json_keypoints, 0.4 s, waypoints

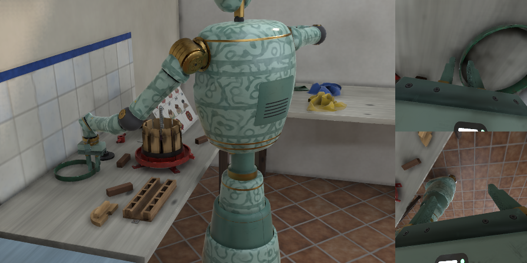R 343 -402 328, 0 1 -100, -2 -100 -1, 110. L 449 459 25, 1 0 -100, 74 67 1, 26. Base. Camera -1166 1125 821, 74 -57 -35, -61 -79 -2
{"right": {"points": [343.4, -402.3, 447.6, 344.5, -336.6, 328.0, 342.1, -466.6, 327.2]}, "left": {"points": [447.9, 459.0, 144.9, 465.7, 474.8, 25.1, 431.8, 443.9, 24.8]}, "base": [0.0, 0.0, 0.000]}

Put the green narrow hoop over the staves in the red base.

{"right": {"points": [344.1, -403.0, 448.2, 345.2, -337.2, 328.6, 342.8, -467.2, 327.8]}, "left": {"points": [447.6, 458.8, 140.9, 456.1, 466.0, 21.0, 441.3, 452.6, 20.8]}, "base": [-0.3, 0.6, 0.001]}
